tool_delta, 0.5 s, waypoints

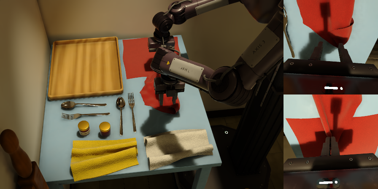R 84 988 1071, 0 100 0, -99 0 -12, 2. L 104 977 819, 0 100 0, 99 0 12, 40. Base. Camera 1039, 0 75 66, 100 0 0

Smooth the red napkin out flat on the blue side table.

R500500500500500500501 L517481504500500507504 B500500500
